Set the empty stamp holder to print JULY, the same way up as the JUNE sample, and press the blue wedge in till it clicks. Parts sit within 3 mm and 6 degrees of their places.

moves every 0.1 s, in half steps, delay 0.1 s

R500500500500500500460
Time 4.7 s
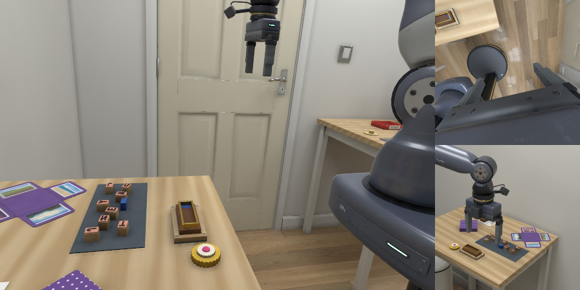C517 R530509450499600501473499596110e580422388

R496502495500502500460
R489504491498506499460
R470512476498518499460
R446524459500530500460
R426538444501540498460
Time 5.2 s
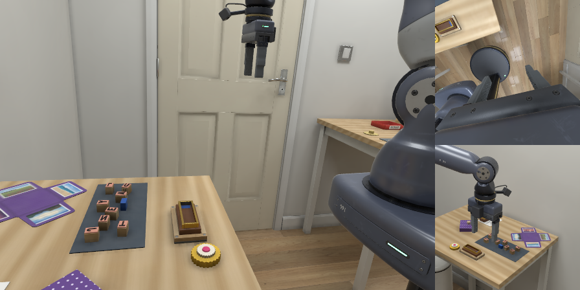C517 R525511446500600500483500598073e579423388

R417546436501548498463
R412552433500550500500
R411552432499550502500
R411552432501552503500
R411552432502552501500
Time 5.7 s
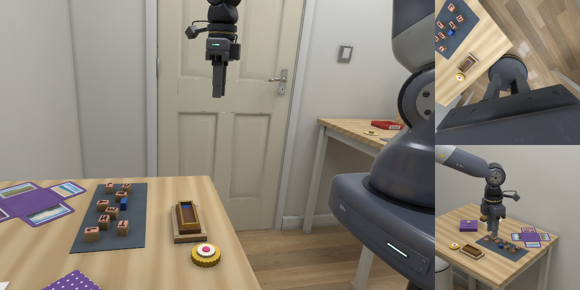C517 R502524429501600500527500596032e566426389

R410554434500550500500
R410554434499550502500
R411552435501552503500
R412552433502552501500
R410554434500552500500
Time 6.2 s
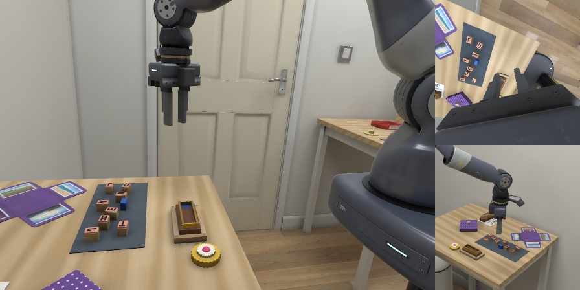C517 R478539411501600500568499573032e547434387

R410554434499552502500
R410552434501550503500
R411552435501550503500
R418552439501548503500
R425552446499542502500
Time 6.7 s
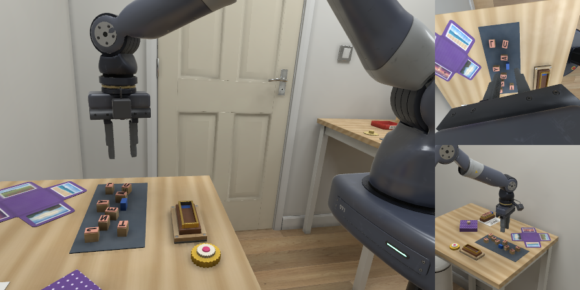C517 R454554392501600500594499534032e527450382

R445546460499530502500
R469540478499518502500
R490524494501508503500
R498512499
R502504501500500500500
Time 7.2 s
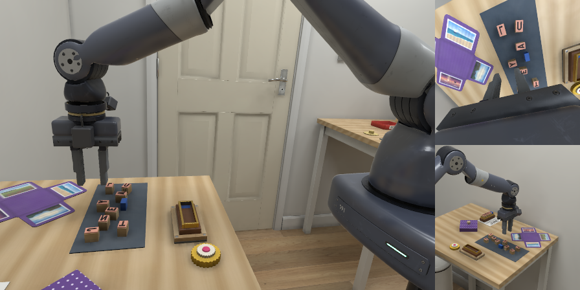C517 R443564385500600500599500515032e517463377

hold
hold
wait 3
R502496501
hold
hold
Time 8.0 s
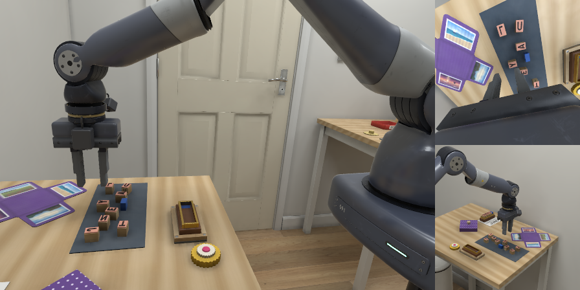C517 R443564385500600500599500515032e516464378

R504498500
hold
hold
R503502502
R510508504
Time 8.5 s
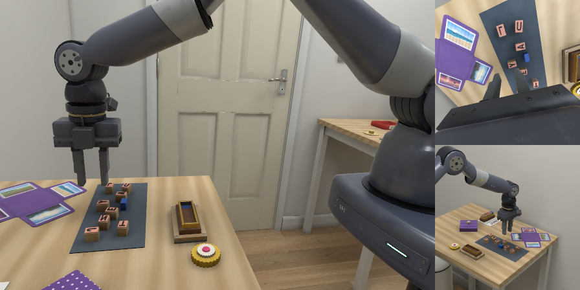C517 R444564385500600500599500515032e516464378

R517524506500502500500
R522538507500504500500
R516546505
R510544504
R504530500
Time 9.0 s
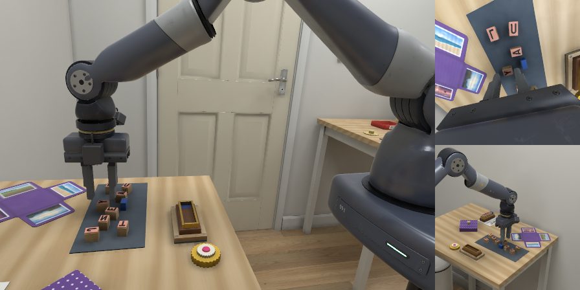C517 R447573386500600500599500513032e516465378

R503514499
R503504499
hold
R502498501500500500478
hold
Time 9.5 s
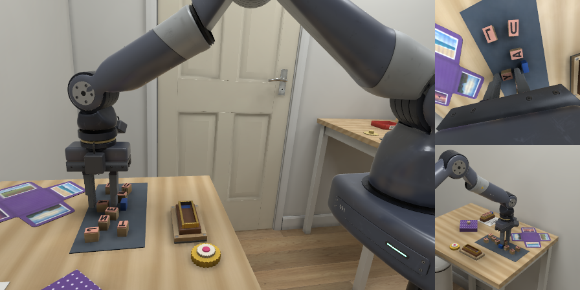C517 R447577386500600500599500513032e514467379

hold
hold
hold
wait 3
R503492499
R503482499
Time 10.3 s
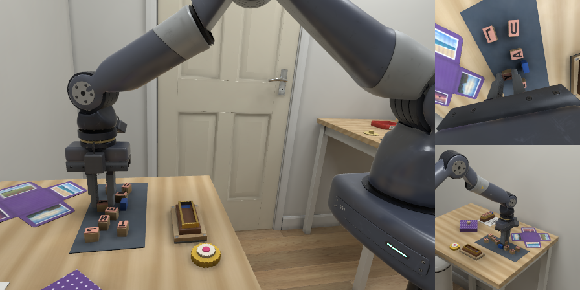C517 R447577386501600500599499513021e514468379

R508464498
R518450495
R545452486499498502500
R574466476
R597480469501496503500
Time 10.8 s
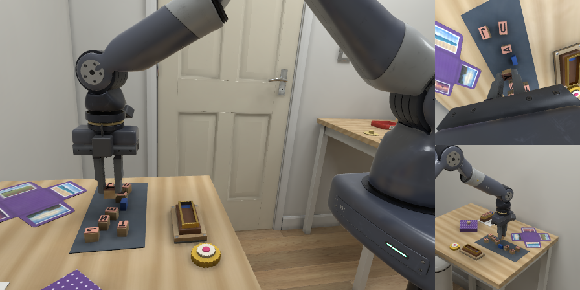C517 R454567384500600500599501514021e520459378

R608492464500494504500
R612498462497494508500
R611498463498496511500
R604498466498496511500
R590500469498496511500
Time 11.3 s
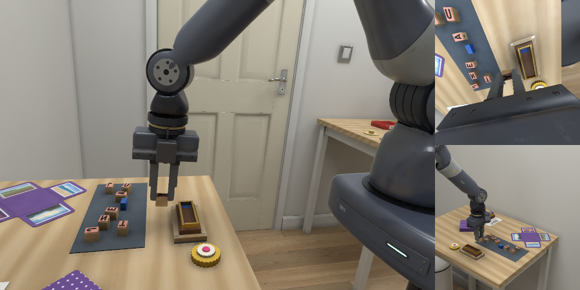C517 R482565375492600499598508518021e536441373

R559502481497498508500
R531504491497498505500
R511504497
R503502499
R500502500
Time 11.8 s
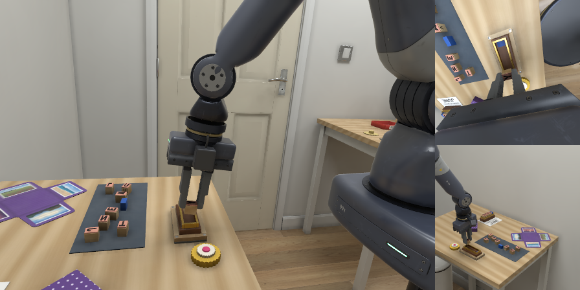C517 R493566371486599497597514520021e543435371

hold
hold
hold
R500504500
R499510497
R499514497
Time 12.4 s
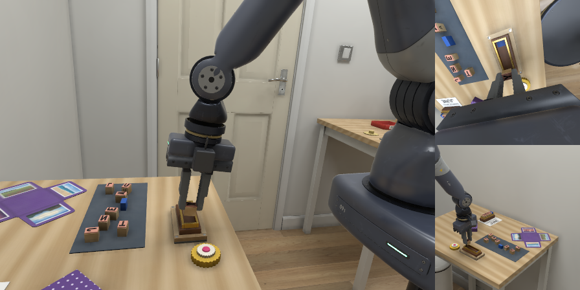C517 R493567371487599497597514520021e543435371

R502512501
R505508503501500503500
R508504503500500500500
R506504499502500494500
R501508498504500486500
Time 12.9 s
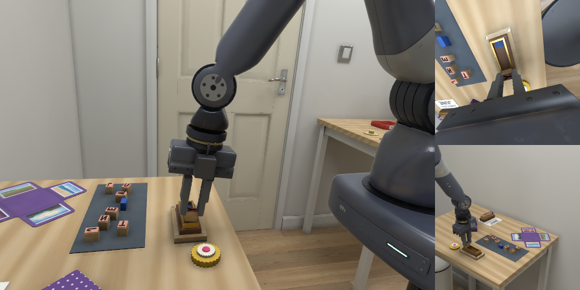C517 R493570371487599497597514520021e541437371

R498510496505500482500
R498510496503500481500
R498506499503500488500
hold
hold
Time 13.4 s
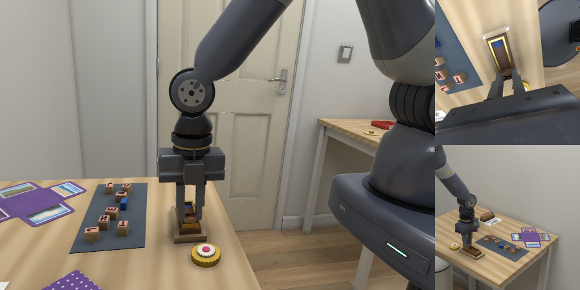C517 R493572370500600501598500520021e536441370

hold
hold
R501500498
hold
R501502498
hold
hold
R500500500
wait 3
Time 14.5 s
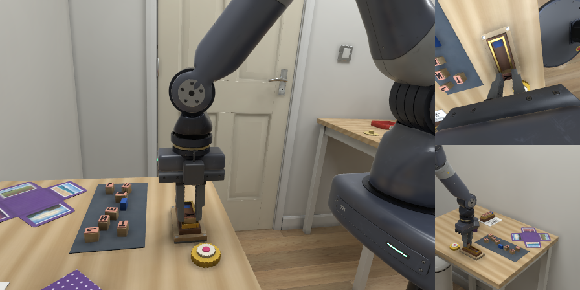C517 R493572370500600501598500520021e536441370

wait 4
R502500501500500500511
hold
hold
R500498500
hold
R500494500
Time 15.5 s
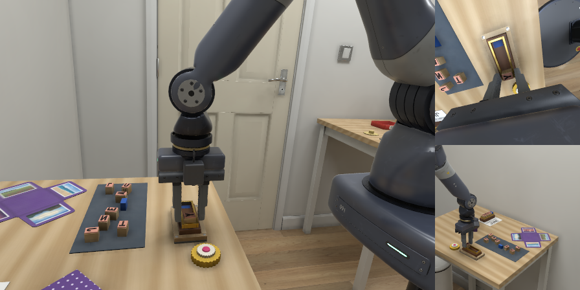C517 R493572370500600501598500520032e536441370

R499488502497498501500
R490478508497490501500
R475474517500478500500
R448480538500456500500
R424490556500434500500
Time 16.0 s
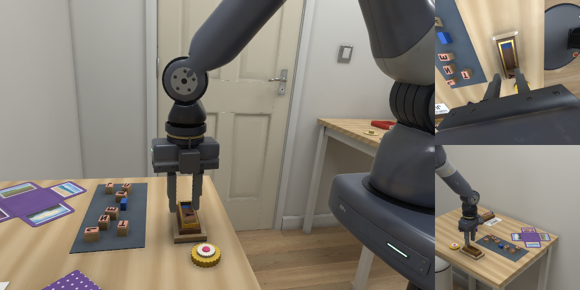C517 R489567372500600500595500533032e537439371

R410498568500422500500
R404500570500416500500
R402500573500414500500
R402502573500414500500
R403504571499414502500
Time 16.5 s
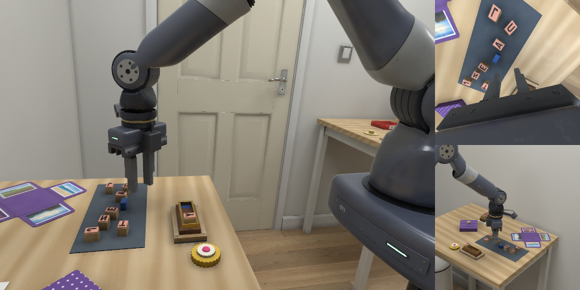C517 R463567391501600500547499588032e527450380

R407508569499418502500
R424512556499432502500
R446516541499450502500
R470512521502472501500
R487506509502490501500
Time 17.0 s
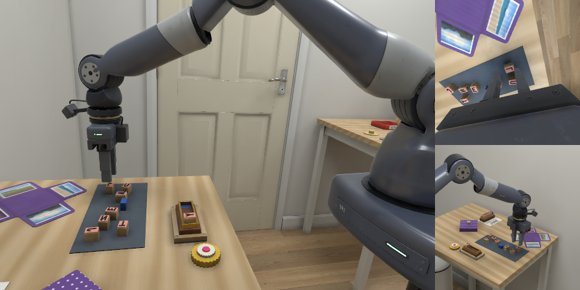C517 R443570406501600500488501599032e515469389

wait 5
R503498499
hold
R503498499
hold
hold
R503502499
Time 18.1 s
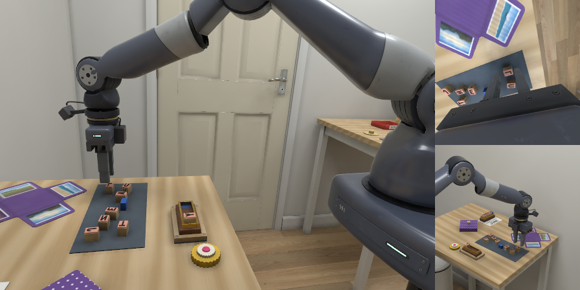C517 R442571406500600500486500599032e514471389

R504508500
R504516500
R502522501
R502522501
R502516501
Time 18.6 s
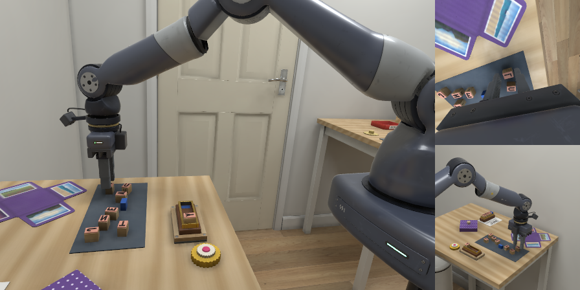C517 R443575406500600500486500599032e513473389

R503508499
hold
hold
R502498501500498500478
hold
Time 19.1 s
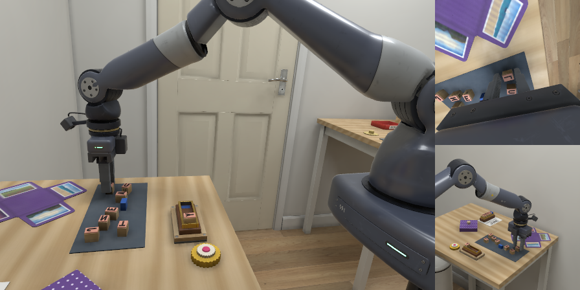C517 R443577406500600500486500599031e513474389

hold
hold
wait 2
R503490499
R504480498500502500500
R508462495500506500500
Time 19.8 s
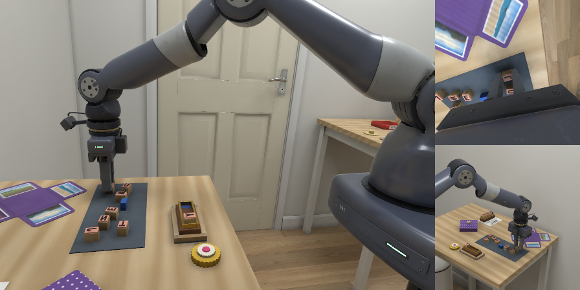C517 R443576406500600500485500599021e513474389

R519446488500516500500
R547446470500540500500
R575458453499564502500
R597476440497582501500
R609490432494594501500
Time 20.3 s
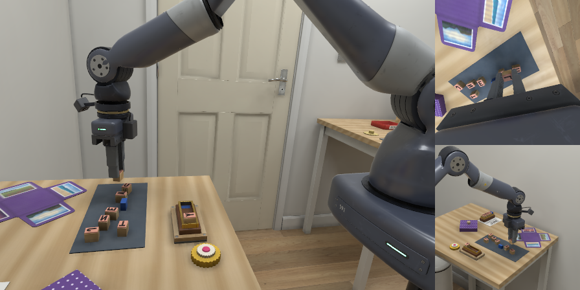C517 R452565400500600500514500599021e521459386

R611498428493596503500
R613498429491596506500
R608498433493594507500
R599500440495588508500
R574504454496566507500
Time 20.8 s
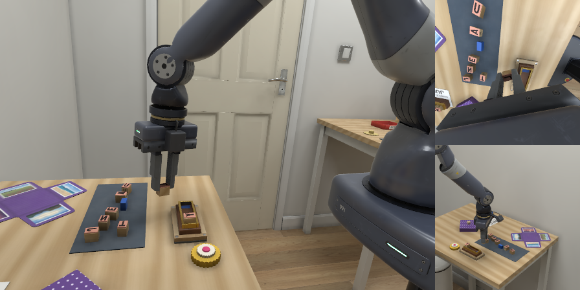C517 R481564382492600496585509553021e538440377

R545506474496540507500
R522506488498520503500
R508504495
R500502500500500500500
hold
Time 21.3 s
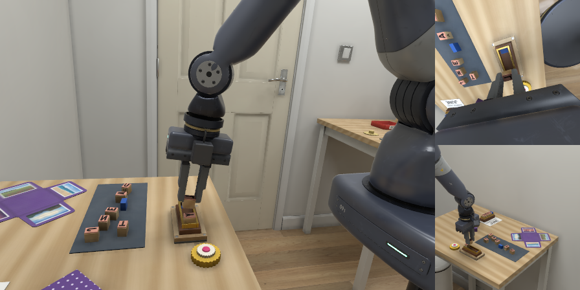C517 R492565375486599497597514520021e544435373

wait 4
R501500503
hold
hold
hold
R500508500
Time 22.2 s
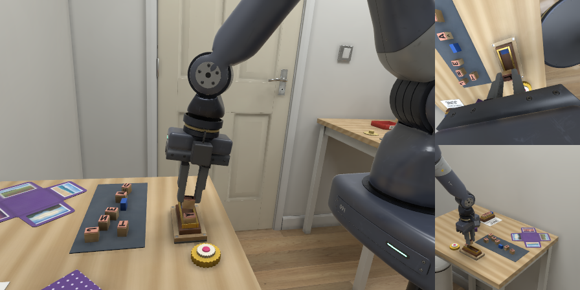C517 R492565375486599497597514520021e543435374

R500516500
R500520500
R502518501
R506512502
R508504503
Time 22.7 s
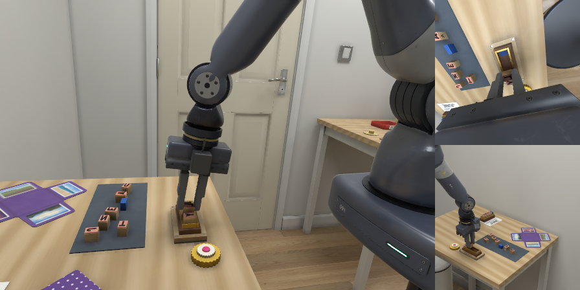C517 R492570375486599497597514520021e540437374

R506502499502500494500
R502506497502500485500
R498510496505500482500
R497510498505500482500
R498504499503500488500
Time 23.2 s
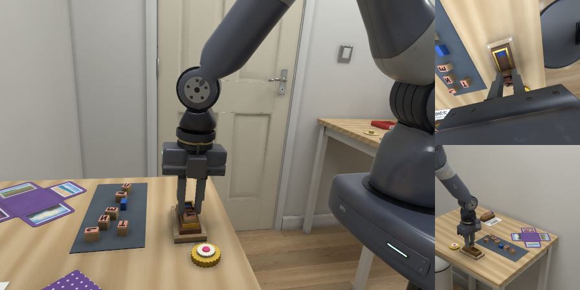C517 R492572375496600499598504520021e537440373

hold
hold
R501500498500500500511
hold
R502500501
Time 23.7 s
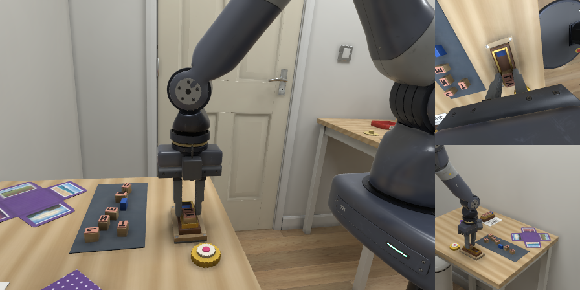C517 R492572374500600500598500520030e535441372

hold
hold
R500494500
R499488502
R490478508499492502500
R478472519499478502500
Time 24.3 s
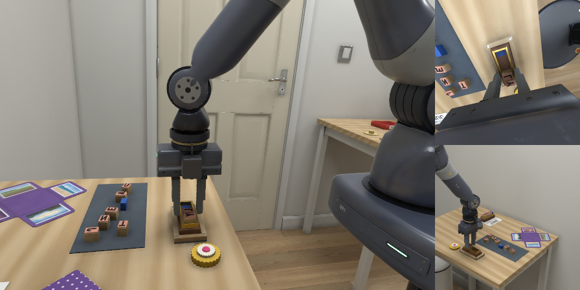C517 R492571375500600500598500520032e536441372

R456478541500454500500
R428490561500432500500
R413498575498418499500
R407500581498410499500
R408502582500408500500
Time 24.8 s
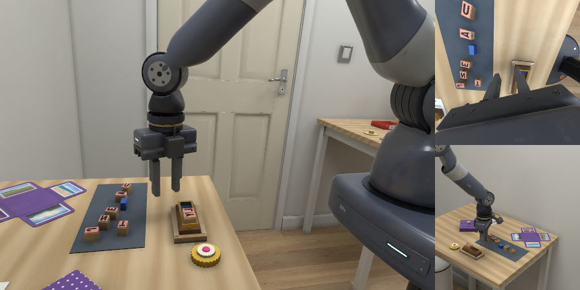C517 R477567387500600500577500563032e532445379

R412506579499412502500
R425512566499426502500
R444516547502444501500
R469514527502468501500
R489508510501488503500
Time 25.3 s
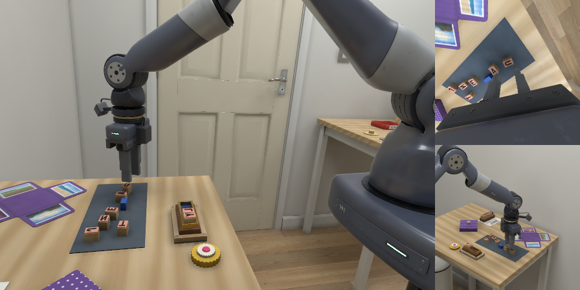C517 R456569406501600500516500599032e521460389

R501502503
R503500499500500500500
hold
hold
hold
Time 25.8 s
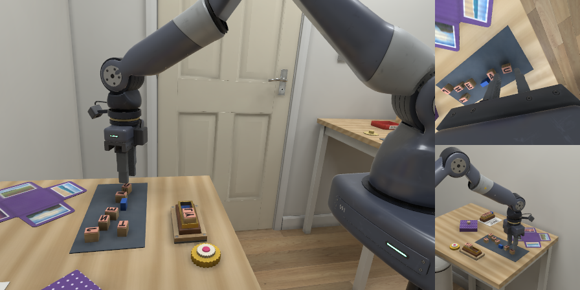C517 R454571407500600500511500599032e520462390

hold
R503496499
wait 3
R501504498
R500508500
R500516500
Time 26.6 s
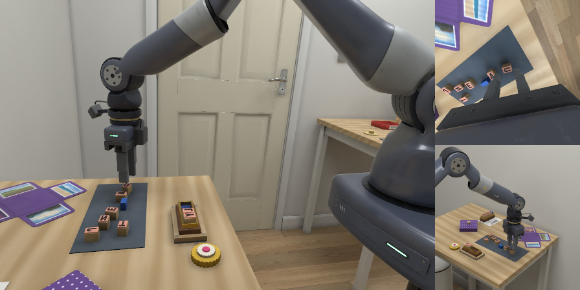C517 R454571407500600500511500599032e520462389

R502522501
R502524501
R502518501
hold
R501502498
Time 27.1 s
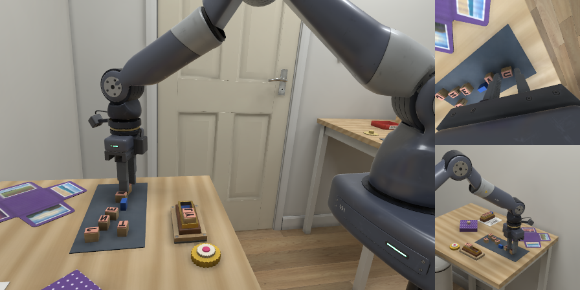C517 R454576407500600500511500599032e518465390

R501498498500498500478
hold
R502498501
hold
hold
